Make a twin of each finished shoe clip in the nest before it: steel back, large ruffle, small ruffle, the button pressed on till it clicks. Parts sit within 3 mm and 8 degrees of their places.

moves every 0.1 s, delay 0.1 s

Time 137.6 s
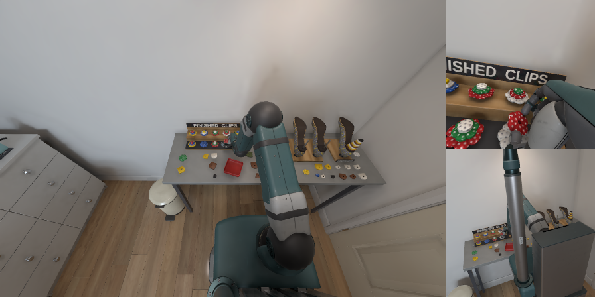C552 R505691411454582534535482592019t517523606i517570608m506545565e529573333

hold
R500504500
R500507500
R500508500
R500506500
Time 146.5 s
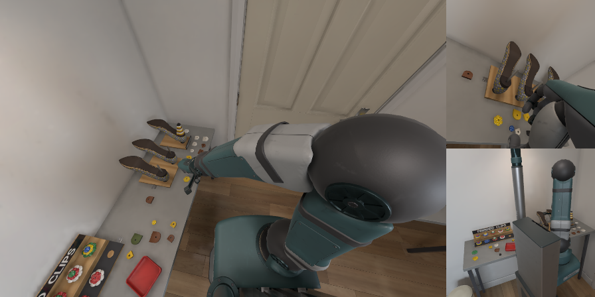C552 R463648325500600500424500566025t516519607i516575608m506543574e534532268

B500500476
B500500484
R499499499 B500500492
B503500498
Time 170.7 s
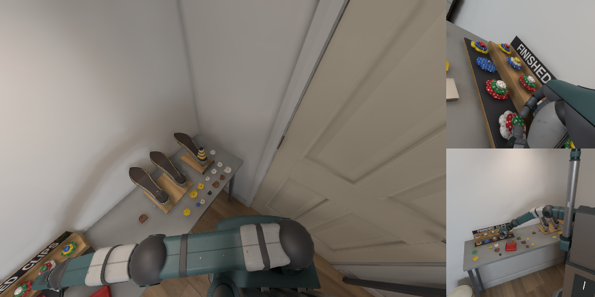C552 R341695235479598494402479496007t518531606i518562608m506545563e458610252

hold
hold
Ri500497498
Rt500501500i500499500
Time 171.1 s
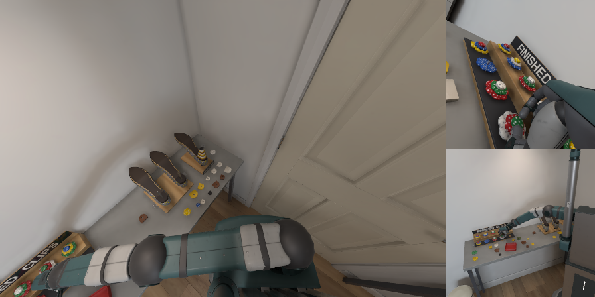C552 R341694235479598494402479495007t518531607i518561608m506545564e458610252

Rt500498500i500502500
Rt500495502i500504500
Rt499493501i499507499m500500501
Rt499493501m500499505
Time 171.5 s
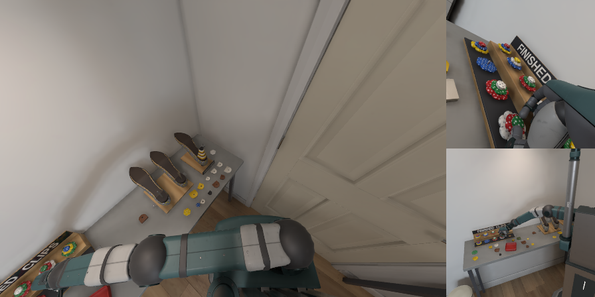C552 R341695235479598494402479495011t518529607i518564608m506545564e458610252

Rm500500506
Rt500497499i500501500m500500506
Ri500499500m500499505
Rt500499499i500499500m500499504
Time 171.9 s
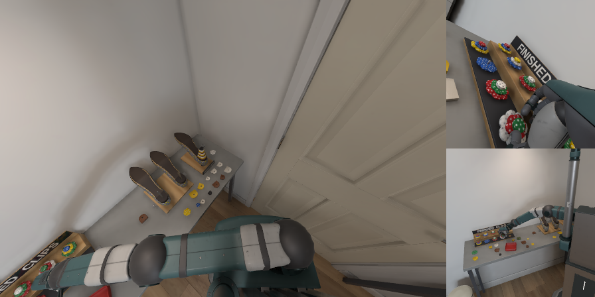C552 R341695235480598494402479495018t517523606i517568608m506545571e458610252

R501497501t500501500
R503491503
R508483509500502500500t500503500
R516477519499503499500
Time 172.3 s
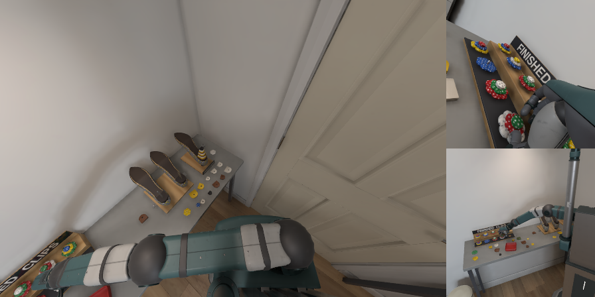C552 R342693236479598494402479496016t517524606i517568608m506543574e459605252

R524475529499505499500t500502500
R531475536498507499500
R534477540498508499500
R536478542498508498500
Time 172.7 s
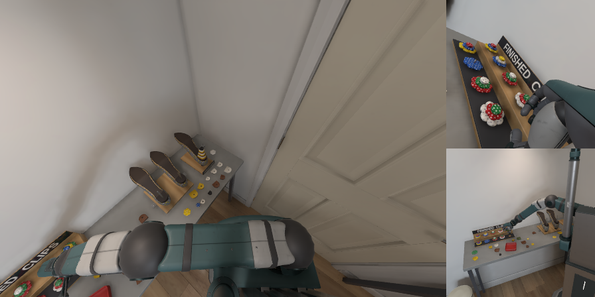C552 R352683248479598493402480504014t517526606i517568608m506543574e464584258

R536479543498508498500
R536479544498509498500
R536480544498509498500
R536481545498510499500
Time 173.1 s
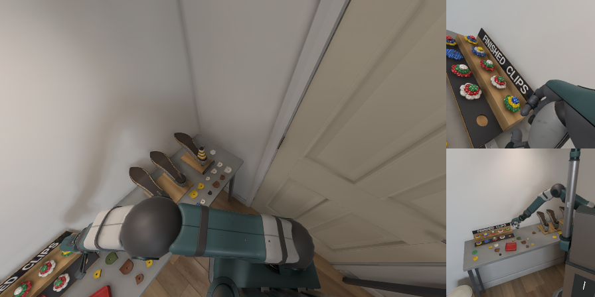C552 R367674266480598493403481516014t517526606i517568608m506543574e473568265

R536482545498510499500
R536482545498510499500
R536482546498511499500
R536483546498511499500
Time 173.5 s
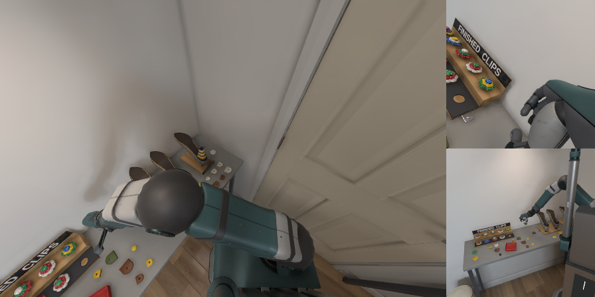C552 R381667283480598493406483530014t517526606i517568608m506543574e483557272

R536484546498511499500
R536485547498512499500
R536486547498512499500
R536487548498512499500
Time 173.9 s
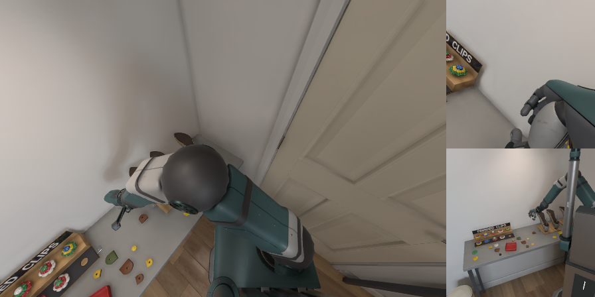C552 R396660301479597493413484546014t517526606i517568608m506543574e493549277

R536488548498513499500
R536489548498513500500
R536490549498513500500
R536491549498513500500
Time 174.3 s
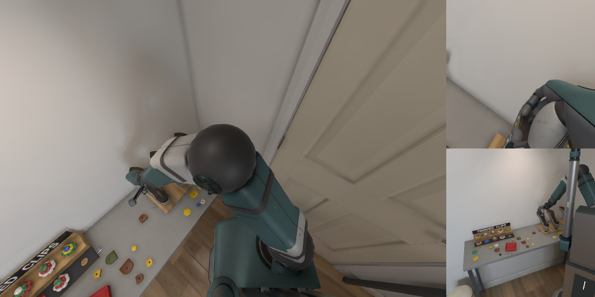C552 R410655320478597494422486562014t517526606i517568608m506543574e502544282

R536492550498514500500
R536493550498514500500
R536494549499514500500
R537495549499513500500
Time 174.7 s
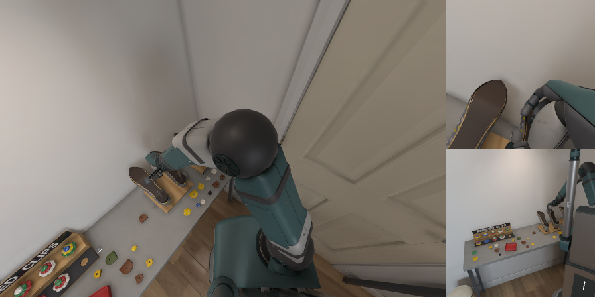C552 R424652339476597495436488576014t517526606i517568608m506543574e509542286

R537496550499514500500
R537498550498514500500
R537500549498514500500
R536501550499513501500
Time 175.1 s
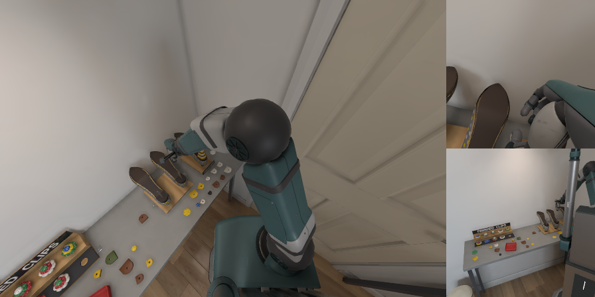C552 R439651359475597497452490587014t517526606i517568608m506543574e513543292

R536503550499513501500
R536507549499512501500
R535512549499512500500
R533518548499511500500
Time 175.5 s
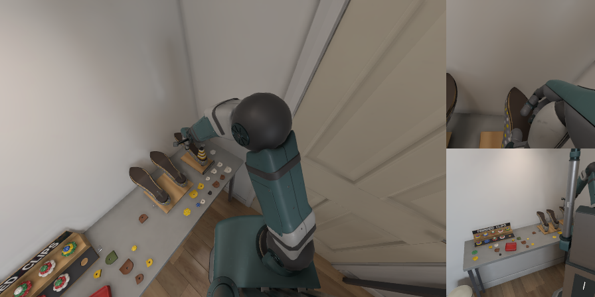C552 R451652376474597500467491594014t517526606i517568608m506543574e515545298

R529526547499510501500
R525533543500509501500
R520540539500507501500
R515546534500506500500
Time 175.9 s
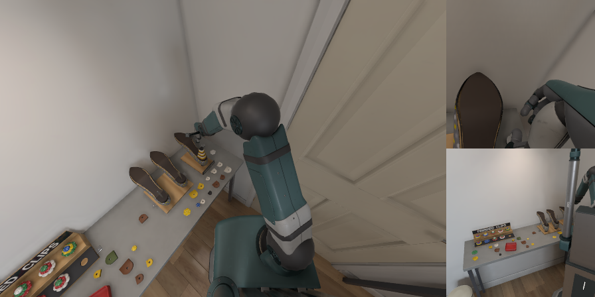C552 R463664397473596502482493598014t517526606i517568608m506543574e515556314

R511549529500504500500
R508548524500503500500
R505542518
R502531511501501501500
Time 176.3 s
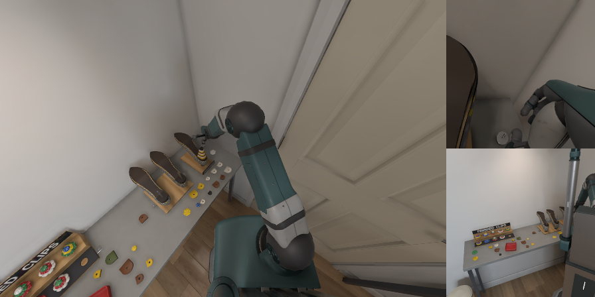C552 R467684408473596502488494599014t517526606i517568608m506543574e512571326

R501520505501501501500
R501509501
R501502500500500500500
hold
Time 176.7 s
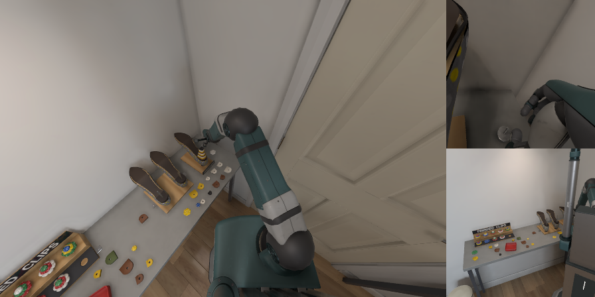C552 R467691410473596503489493599014t517526606i517568608m506543574e512575328

hold
R497505500t501504500i501495500
R495510500500499500500
R495515500
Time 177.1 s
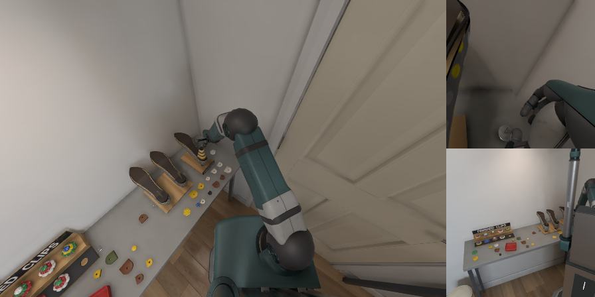C552 R466693410473596503488493599010t518529606i518564608m506543574e511577329

R496517500t500503500
R497515500t500500499i500498499
R498511500t500501500i500499500
Rt500499499i500498499
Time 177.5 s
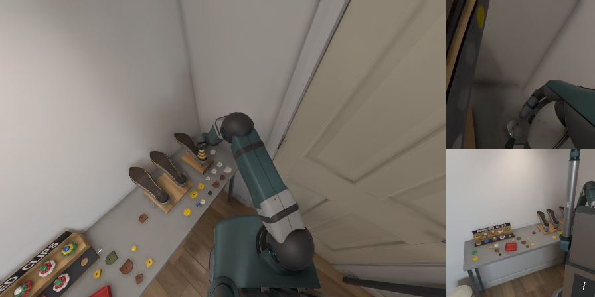C552 R465699410473596503488494599007t518531606i518562607m506543574e510582331

Rt500501501i500500501
R501500500
hold
Rt500505500i500495500
hold
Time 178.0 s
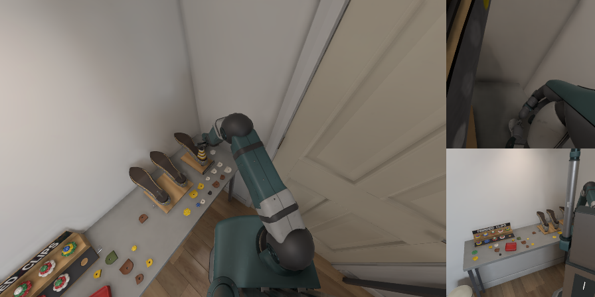C552 R465699410473596503488493599005t518532607i518562608m506543574e510582331

Ri501495500
Rt500502500i501495500
Ri501495500
Rt500502500i500495500
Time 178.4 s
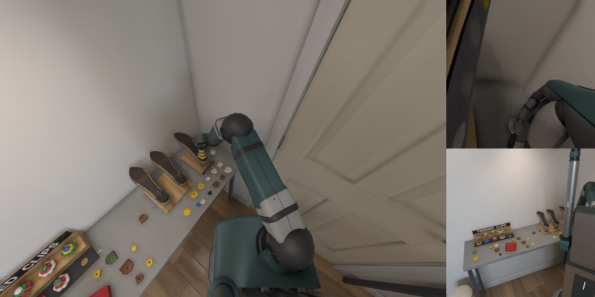C552 R465699410473596503488493599000t518536607i519556608m506543574e510582331

Rt500499499i500498499
Rt500501498i500497498m500500498
Rt501502498i501497497m500500497
Rt501504498i501496498m500500497
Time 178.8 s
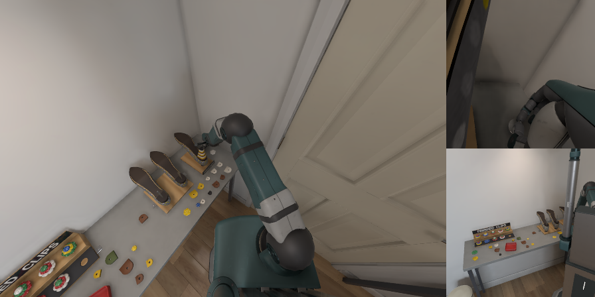C552 R465699410473596503488493599000t518536606i519553607m506543572e510582331

Rm500500497
Rt500504499m500500497
Rm500500497
R500499500m500500497
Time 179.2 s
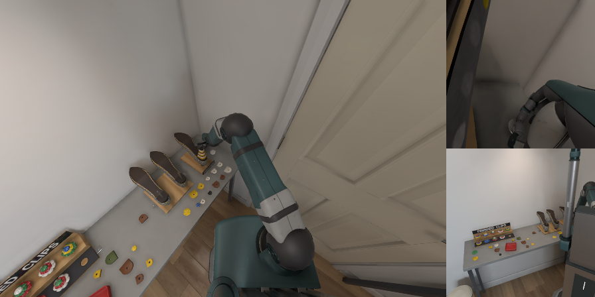C552 R465699410473596503488493599000t518537606i520552607m506544569e510582331

R500496499i500496498m500500497
R500491499
R501483497m500500497
R503474495500499499500
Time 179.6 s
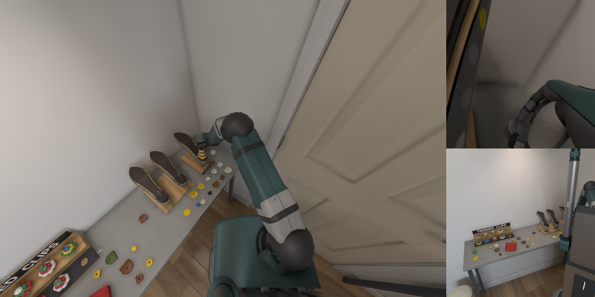C552 R465696409473596503488493599000t518537606i519552608m506544565e510579330

R505463490499499499500
R506454485499499499500m500501498
R505448480498499498500
R503448477498498498500
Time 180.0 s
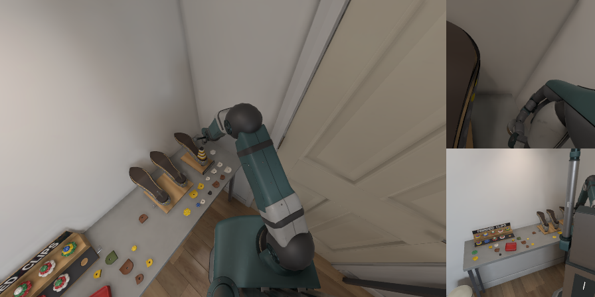C552 R467678404474597502486495599000t518537606i519552608m506544563e514564321

R498450473499496498500
R492454468499495498500
R484461462499493499500
R477468458499492499500
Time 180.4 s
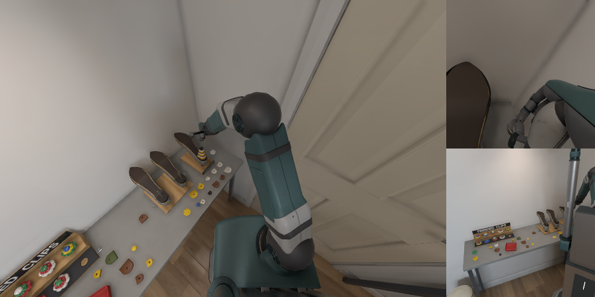C552 R465659391476597499480496598000t518537606i519552608m506545562e517550307

R470477455500491500500
R467484454500490500500
R465491453500489501500
R464495453500489501500
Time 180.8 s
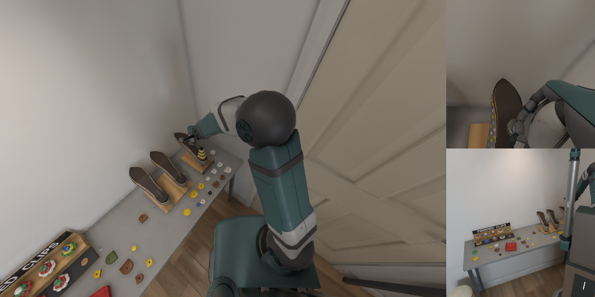C552 R453652373476597497467495594000t518537606i519552608m506545562e517543296

R463498452500489501500
R463500452501489501500
R463502452501488502500
R463503452501488502500
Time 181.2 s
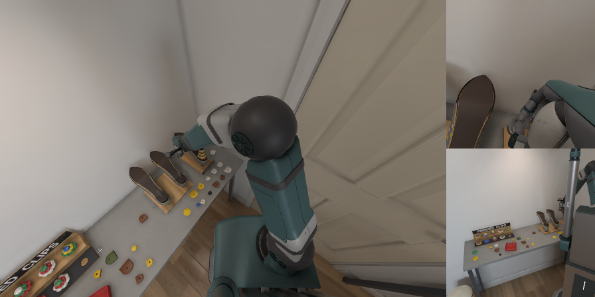C552 R439652354476597494452493587000t518537606i519552608m506545562e513542289

R463505452501488502500
R463506452500489502500
R464507453500489502500
R463507453501489502500
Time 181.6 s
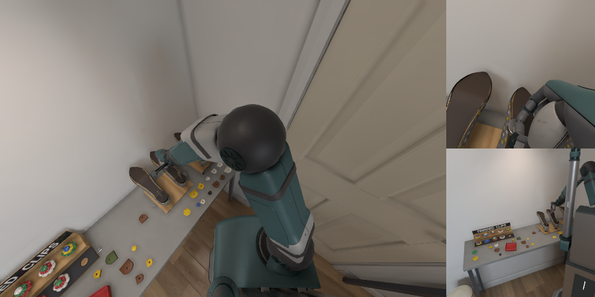C552 R424654335475596491439491578000t518537606i519552608m506545562e508542285

R463508453501488502500
R463509453501489503500
R463510454500489503500
R464512454500490503500
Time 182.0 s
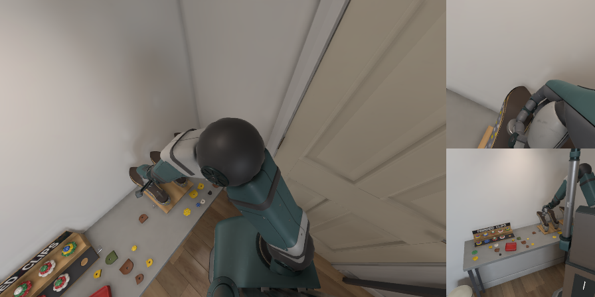C552 R409658317473596488427488567000t518537606i519552608m506545562e500546281

R463513454500490503500
R463514455500490503500
R463515456501490503500
R463516457501491503500
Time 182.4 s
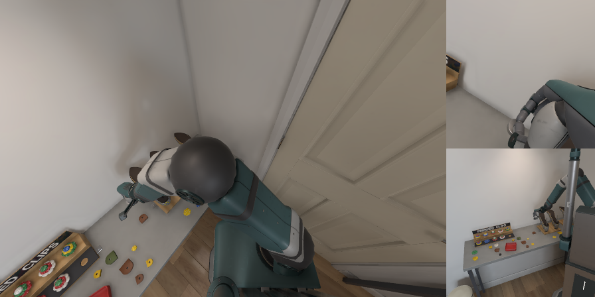C552 R395663299472595485419485556000t518537606i519552608m506545562e489552277

R463516457500491503500
R463517457500492503500
R463518458500492503500
R463518459500492503500
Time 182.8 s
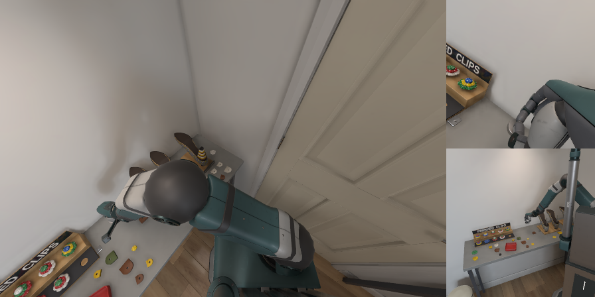C552 R379671282471594482413482546000t518537606i519552608m506545562e478561271

R464519459500493503500
R464520459500493503500
R464521460500493503500
R464522462500494503500
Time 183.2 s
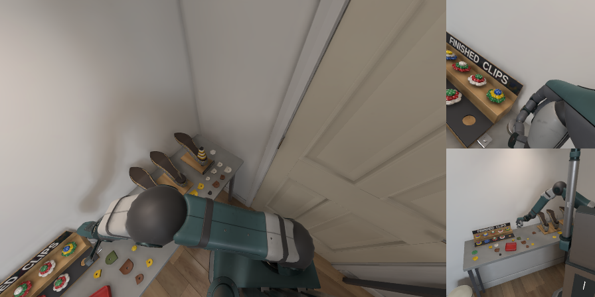C552 R364679265470593479409479536000t518537606i519552608m506545562e469574265

R468524465499495503500
R474525471499496503500
R483522482500497502500
R491518491
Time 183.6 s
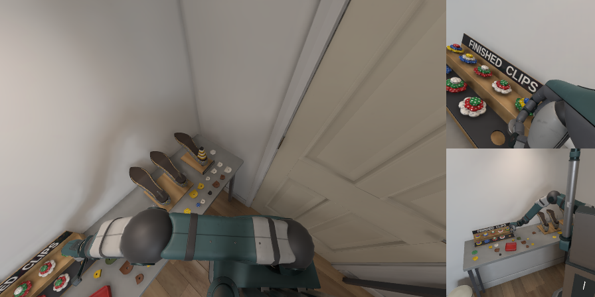C552 R353689253469592477408476530000t518537606i519552608m506545562e462589260

R497510498i501497499
Rt500502499i500498499m500500502
Rm500500503
Rm500499504
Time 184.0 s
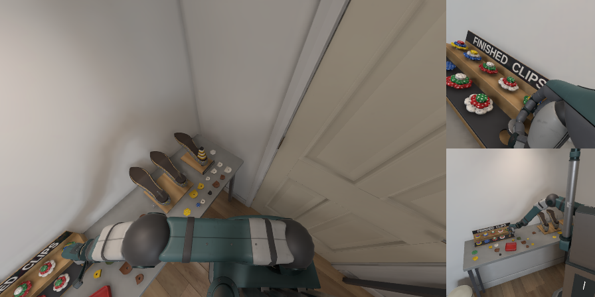C552 R352691252468592477408476530000t517537606i519552608m506545564e461591260

R500500500
R500504499500500501500
R500509498
R500511498
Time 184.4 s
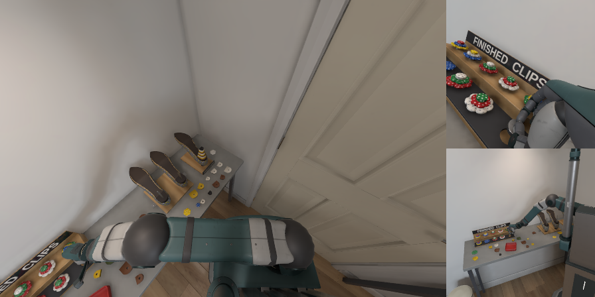C552 R352693252467592477408475530000t517537606i519553608m506544566e461593259

R500510498
R500507499500500500500m500500502
R500505499
R500503500
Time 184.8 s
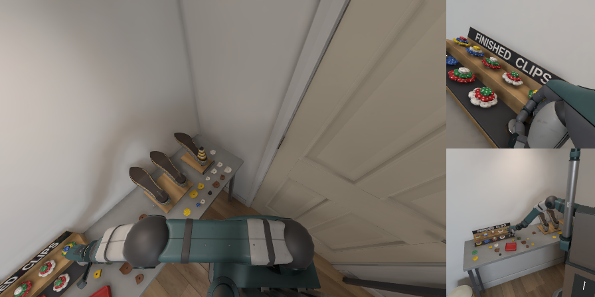C552 R352696251468592476408475530000t517537606i519553608m506543568e460595259

hold
hold
Rt500501500i500499500
Rt500500501i500499500
